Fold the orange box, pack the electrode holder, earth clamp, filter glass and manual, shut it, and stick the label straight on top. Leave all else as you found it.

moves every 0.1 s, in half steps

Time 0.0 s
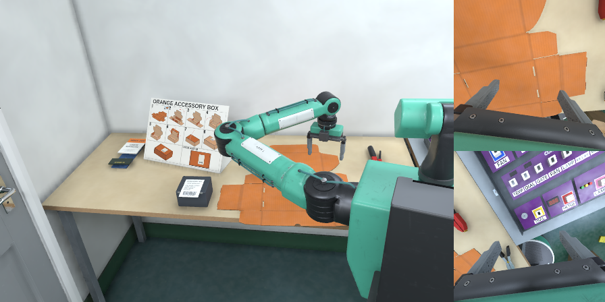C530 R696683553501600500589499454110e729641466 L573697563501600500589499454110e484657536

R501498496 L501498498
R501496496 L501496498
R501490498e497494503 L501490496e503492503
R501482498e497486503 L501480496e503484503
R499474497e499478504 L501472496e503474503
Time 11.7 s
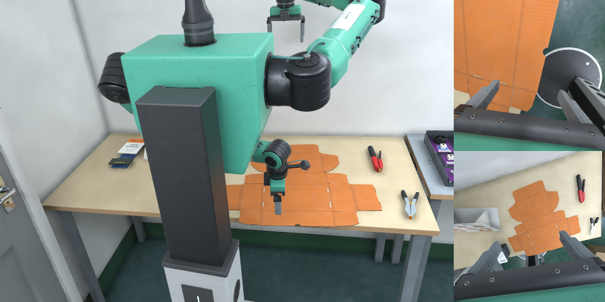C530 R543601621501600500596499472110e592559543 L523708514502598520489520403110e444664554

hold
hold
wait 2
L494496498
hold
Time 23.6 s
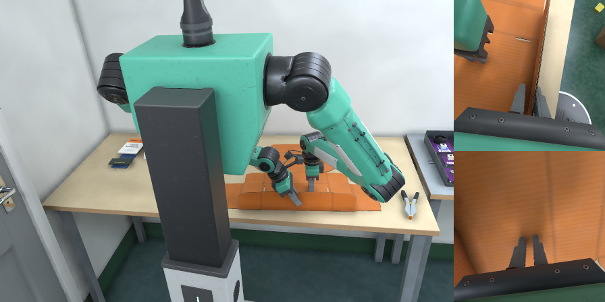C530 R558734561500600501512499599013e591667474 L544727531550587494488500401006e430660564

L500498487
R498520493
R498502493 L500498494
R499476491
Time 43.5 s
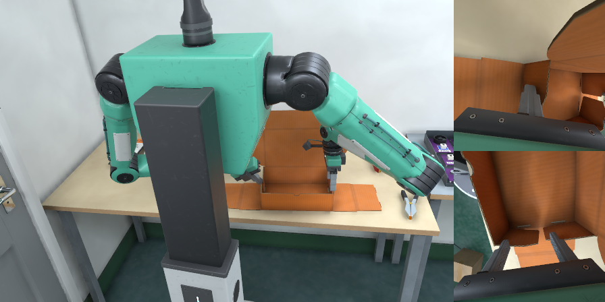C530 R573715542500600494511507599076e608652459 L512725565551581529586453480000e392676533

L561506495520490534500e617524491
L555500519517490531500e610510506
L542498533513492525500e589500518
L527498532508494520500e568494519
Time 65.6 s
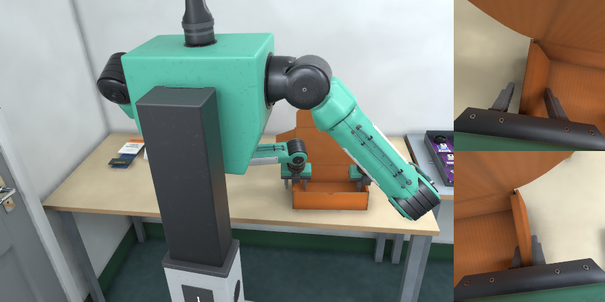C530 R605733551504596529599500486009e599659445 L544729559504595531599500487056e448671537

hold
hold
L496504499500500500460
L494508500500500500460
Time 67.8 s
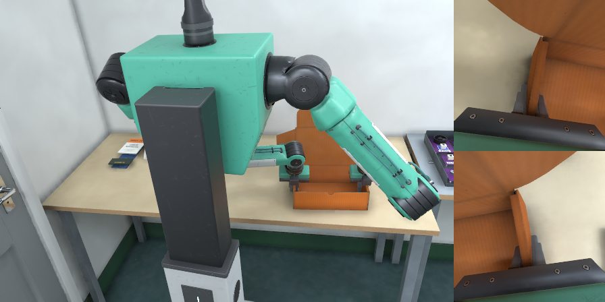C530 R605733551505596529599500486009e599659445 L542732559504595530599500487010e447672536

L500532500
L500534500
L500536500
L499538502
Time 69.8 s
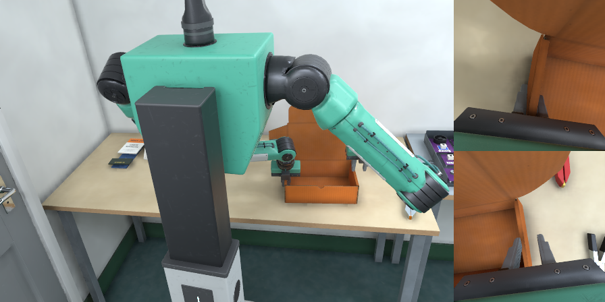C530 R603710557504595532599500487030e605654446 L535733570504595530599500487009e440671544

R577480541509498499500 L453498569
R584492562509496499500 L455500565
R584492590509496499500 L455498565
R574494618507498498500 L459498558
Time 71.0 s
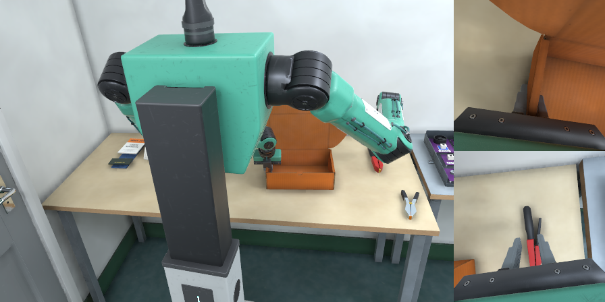C530 R636707607504592540600500490030e603650497 L520733593504595530599500487009e427668554

hold
hold
hold
R499520497502500501540
R500546494502502501540
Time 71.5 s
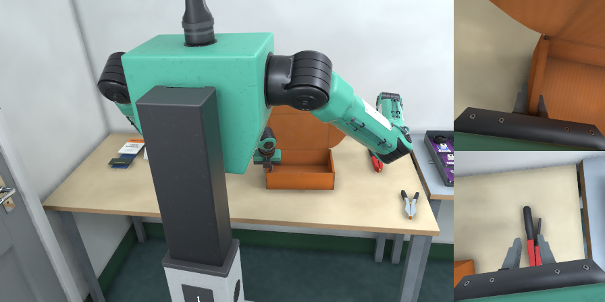C530 R636708607504591540600500490031e603650497 L520733593504595530599500487009e427668554

R501572490500504500540
R501582492501504498527
R498578493501504498500
R497560495
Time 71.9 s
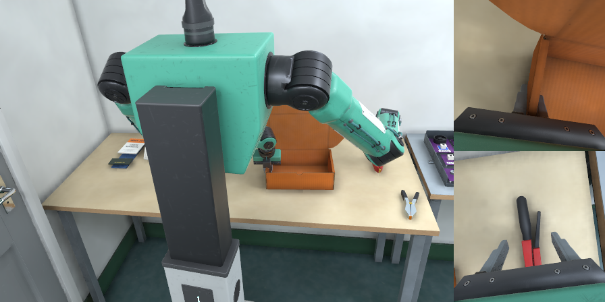C530 R637725606505591540599500488080e598654499 L520733593504595530599500487009e427668554

R499546496
R499538497
R497522497
R497506497
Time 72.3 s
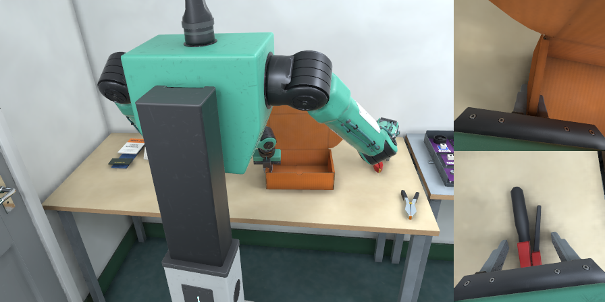C530 R637733606505591541599500487080e595654503 L520733593504595530599500487009e427668554

hold
hold
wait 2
R498494499
hold
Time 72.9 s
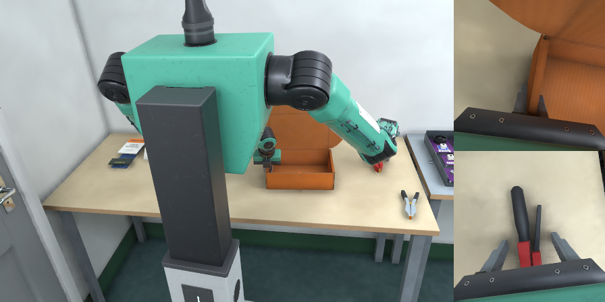C530 R637733606505591540599500487080e595654503 L520733593504595530599500487009e427668554

hold
hold
R497496497500500500460 L498500499502500501521
R497496497500500500460
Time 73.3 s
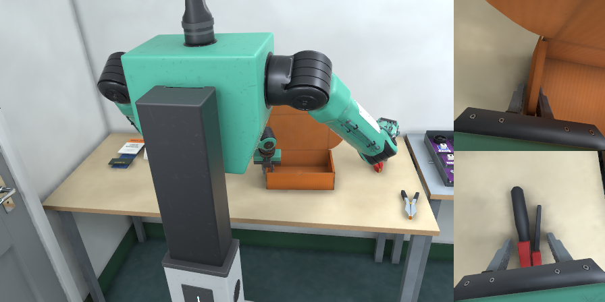C530 R637733605505591540599500487055e595654503 L520732593504595530599500487030e428668554

R498496499500500500460
R498498499500500500460
R498498499500500500490
R498498499500500500490
R498498499500500500490
hold
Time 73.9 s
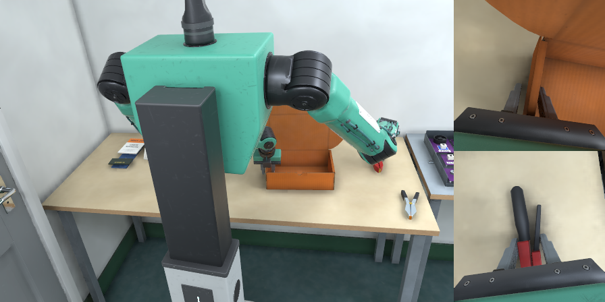C530 R637733606505591540599500487041e595654503 L520732593504595530599500487030e428668554

L497488495
L497464490e494494511
L497432484e490490518
L496406480e491488520
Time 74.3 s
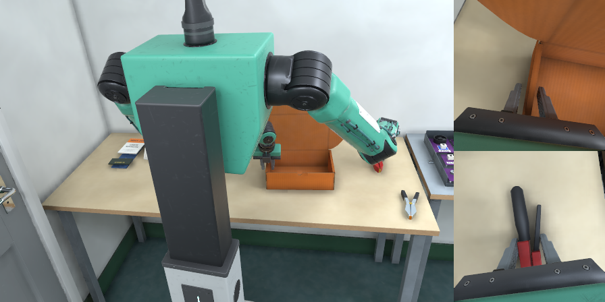C530 R637733606505591540599500487041e595654503 L520723591504595531599500487030e426667555

R497486497 L482400473
R497466497 L451414469
R498438499 L417440478499506502500
R496410499 L386470499496520505500
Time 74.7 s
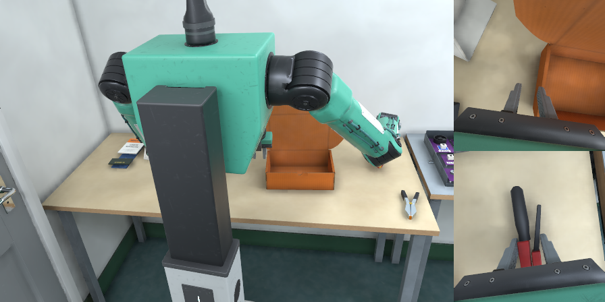C530 R637725605505591540599500487041e597654500 L509707587505595531599501483030e416666557

R494392498 L371490520494530506500e374472523
R495382496501498498500 L366498533494536506500e367458525
R487376494501488498500 L369500538496538507500e371450520
R480368489503472499500 L371500538495538509500
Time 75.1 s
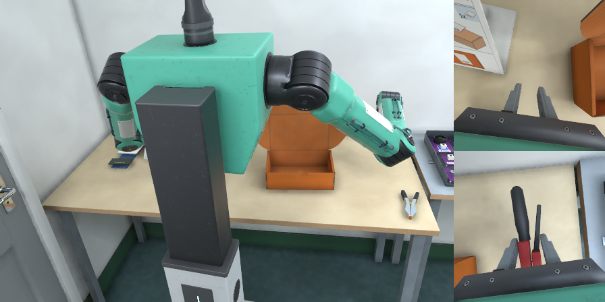C530 R636705605505591540600499490041e604651493 L485707593507596526592503461030e389659561

R474362483505460497500 L371500537495536509500
R469360479505456497500 L371500537494536506500
R457366473503454497500 L371500538494536506500
R443374462504448495500 L370498540496536507500
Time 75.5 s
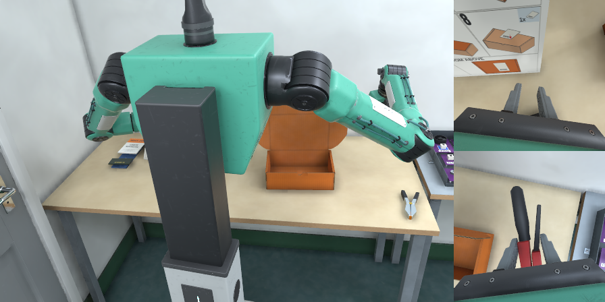C530 R628674600493590542597496525041e613643487 L455707603509598520576506436030e364646561

R425402447504446495500 L371500538496534507500
R407438432503448497500 L371500537496534507500
R392480425503450497500 L371498537494536506500
R385516429503452497500 L371498538494536506500
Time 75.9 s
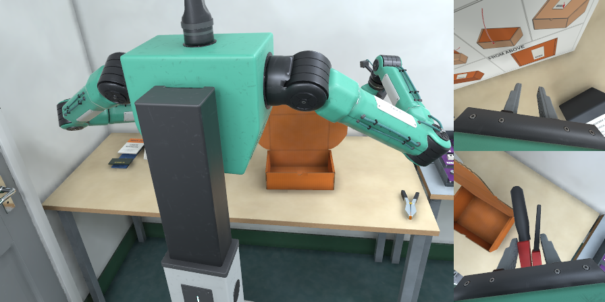C530 R609664586482590540581491557041e617640476 L428707611509599514557506418030e347631557

R381544447503454497500 L373498539496536507500e450436485
R378562467503452497500 L373500539496536507500
R382574487503452497500 L373500539496536507500
R387580504503454497500 L373498539496536507500
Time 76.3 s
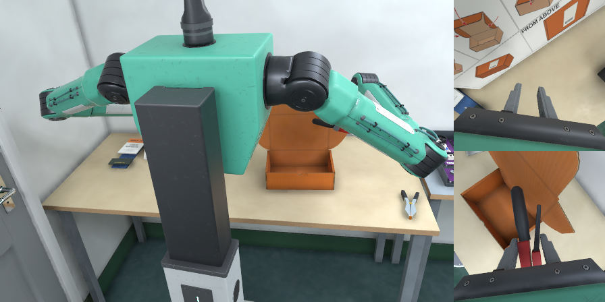C530 R584678581471590534557488581041e614646471 L401707620507599509534506406030e337619553

R391584516503456497500 L371498538496538507500
R396584522503458497500 L371498537496536507500
R397584522505458497500 L371498537496536507500
R402580522505460497500 L371498537496536507500
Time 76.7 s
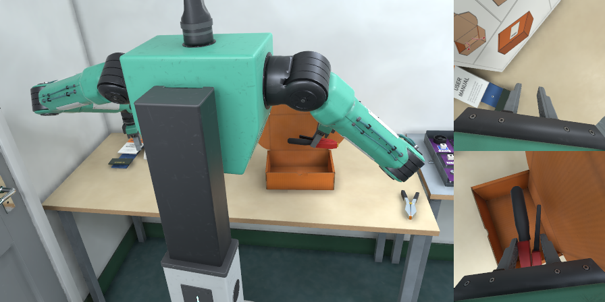C530 R562696586464590526529484594041e605655479 L374707628505600504508504400030e333613550

R416568518503466497500 L375498538496536507500
R437550512501474498500 L380496537496536507500
R464528507503484499500 L399496531496530507500
R487510500 L423496520498522506500
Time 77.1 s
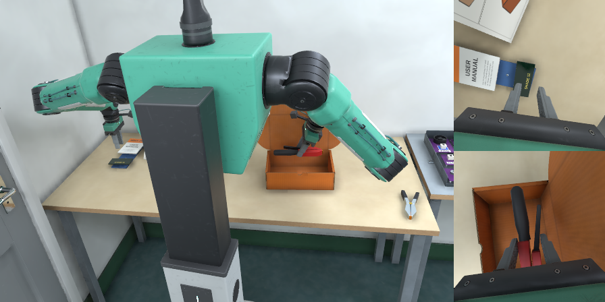C530 R550706589462590521513482598041e598659487 L351707636501600500485500401030e334613551

L456496511499514504500
L482496502
hold
L500498500502500501500
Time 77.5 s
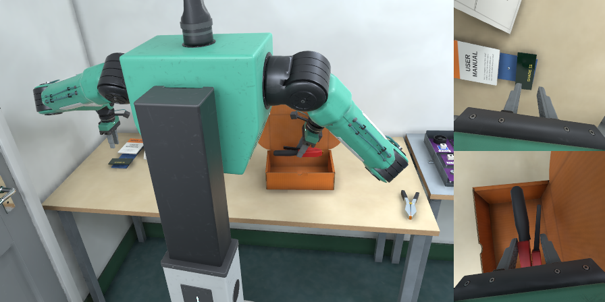C530 R550706588462590521513482598041e597659487 L347707637500600499481500402030e335613552

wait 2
L501496496
hold
R503498497 L506494496
R505498497
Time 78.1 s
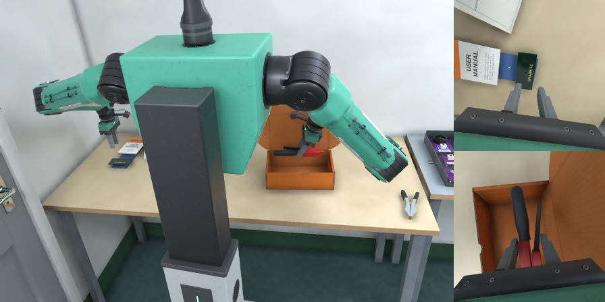C530 R550706588462590521513482598041e597659487 L347707637500600500481500402030e334613552

hold
R503498497
hold
hold
R502510501
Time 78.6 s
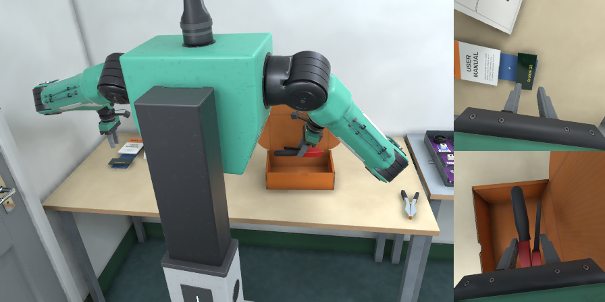C530 R550706588462590521513482598041e598659486 L347707637500600500481500402030e334613552

R502530507
R502550511
R505564516
R504566514
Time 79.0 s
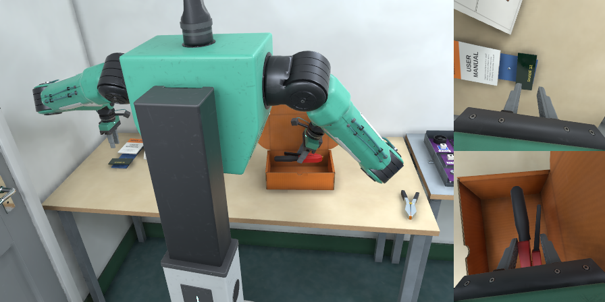C530 R551714591462590521513483598041e594661488 L347707637500600500481500402030e334613552

R502556511
R504542506 L501496496
R504534501 Le504496508
R503530499
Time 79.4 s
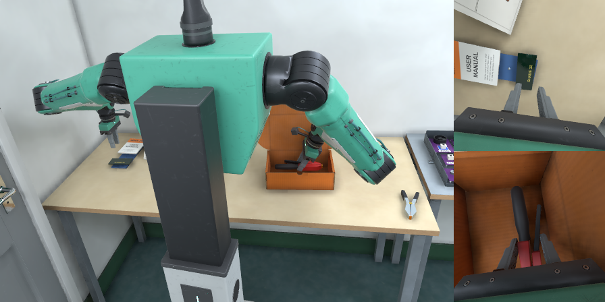C530 R551727593462590521513483598041e590663490 L347707637500600500481500402030e334612552

R501526498
R501518498
hold
R501498496
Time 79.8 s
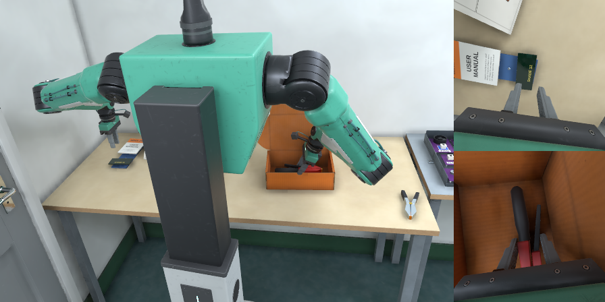C530 R551731593462590521513483598041e589664491 L347707637500600500481500402030e334612552

hold
R501498496500500500511
R501500498
hold
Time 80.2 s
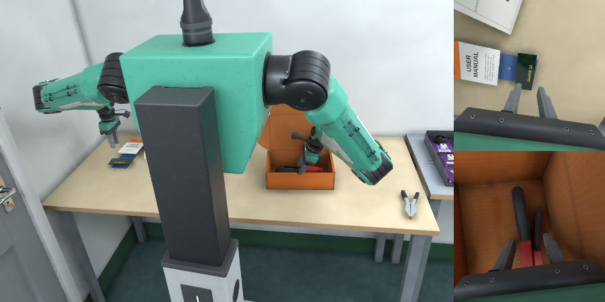C530 R551731593462590521513483598052e589664491 L347707637500600500481500402030e334612552

hold
hold
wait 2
R501484498
R501462498
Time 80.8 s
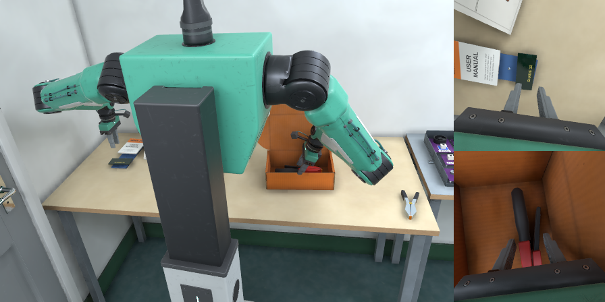C530 R551729593462590521513482598052e589664491 L347707637500600500481500402030e334612552

R501436492
R498416480
R513408468498506499500
R536412462494516500500
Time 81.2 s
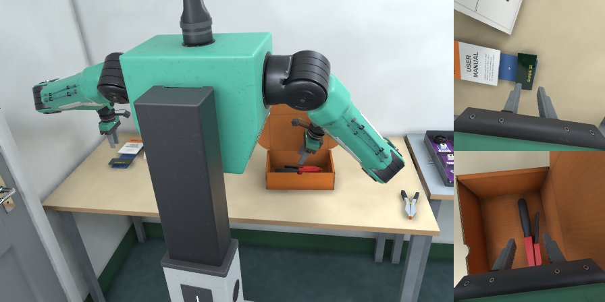C530 R552715590463590522515483597052e595661487 L347707637500600500481500402030e334612552

R573438459490532499500e538480456
R607470458485548499500
R627494456484558499500
R635498457482562496500
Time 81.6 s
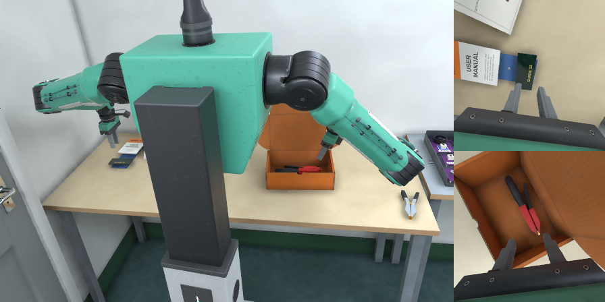C530 R575707581472593524549492587052e604656476 L347707637500600500481500402030e334612552

R634500455482562496500
R629500449482562496500
R625500437482562496500
R618498426482562496500
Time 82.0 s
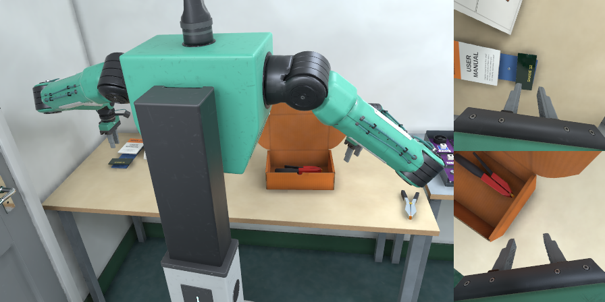C530 R602707569485597521582500557052e610650465 L347707637500600500481500402030e334612552

R609498415480562495500e521474444
R604498404480562495500
R594500397482562496500
R587500388482562496500
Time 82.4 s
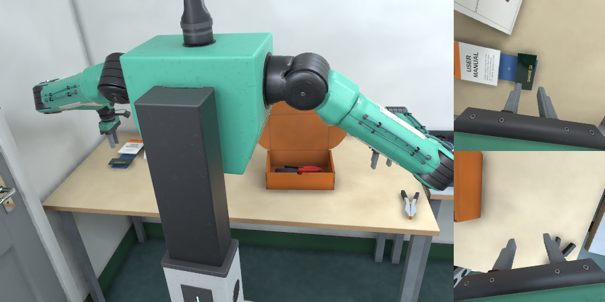C530 R621707552494599514598503520052e615643452 L347707637500600500481500402030e334612552

R580500388482560496500
R577498391482556496500
R563498407486548497500
R547498431490536499500
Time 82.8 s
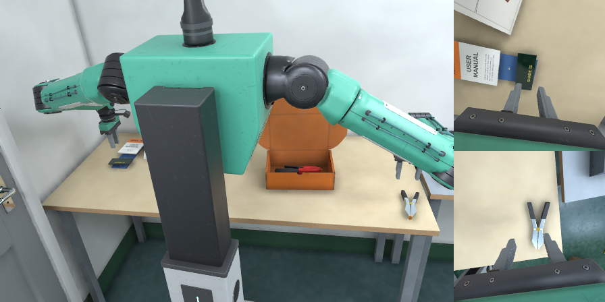C530 R638707528500600502597501476052e618634439 L347707637500600500481500402030e334612553

R526498460494520500500
R510498482496508499500
hold
hold
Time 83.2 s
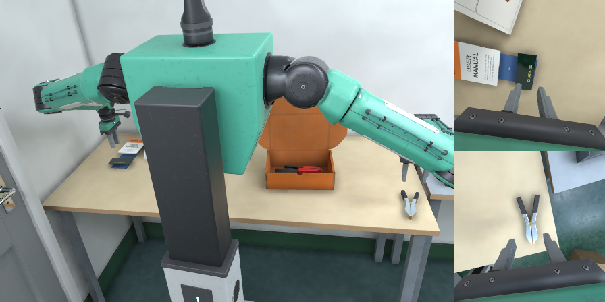C530 R640707525500600500595500470052e618632436 L347707637500600500481500402030e335612553

hold
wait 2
R498500499
hold
hold
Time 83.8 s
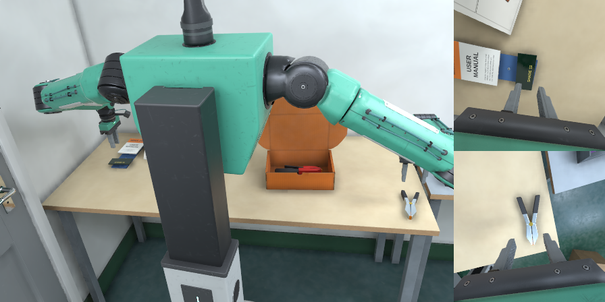C530 R640707525500600500595500470052e618632436 L347707637500600500481500402030e335612553

R501504498500500500518
R501522496500504500500
R503546497500506500500
R506572496500510500500
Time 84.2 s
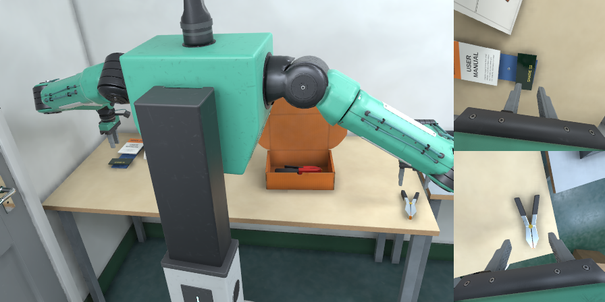C530 R640714525500600500595500467070e617635437 L347707637500600500481500402030e335612553

R506586496500512500500
R503582497
R503566497500504500500
R501550498
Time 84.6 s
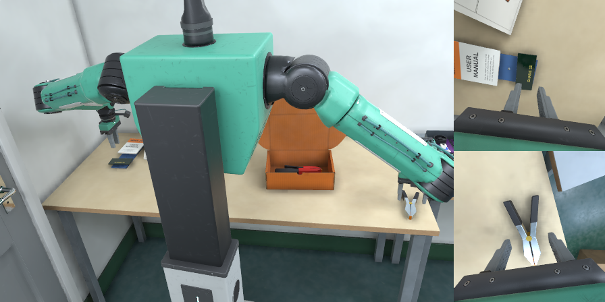C530 R641730525500600499593500462070e612644441 L347707637500600500481500402030e335612553

R499542497
R501524498
hold
hold
hold
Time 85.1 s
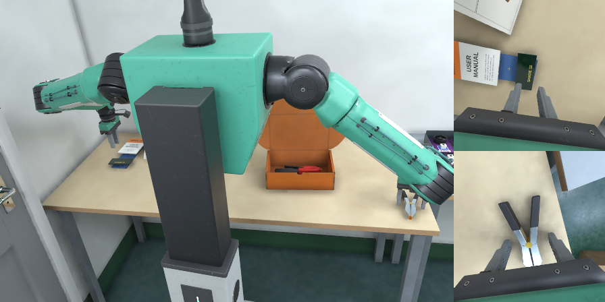C530 R641734525500600499593500462070e610647443 L347707637500600500481500402030e334612553

R499498497501500498460
R499498497500500500460
R499498497500500500460
R501498498502500501460
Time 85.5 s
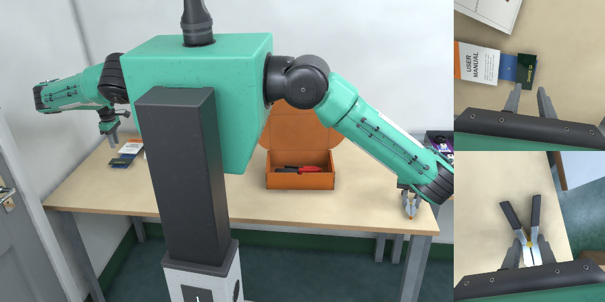C530 R641734525500600499593500462032e610646443 L347707637500600500481500402030e334612553

R501500498502500501490
R501500498500500500490
R501500498500500500490
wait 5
R501488498
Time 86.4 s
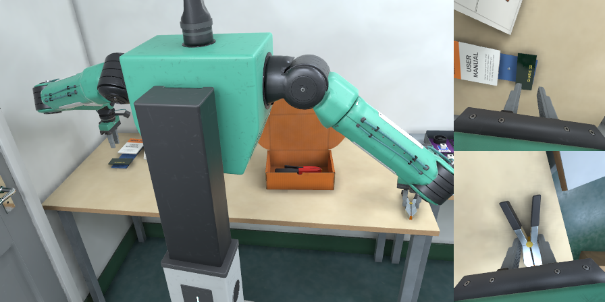C530 R641734525500600500593500462031e610646443 L347707637500600500481500402030e335612553

R500468500
R500442500
R500418500
R492404504500498500500e520464484
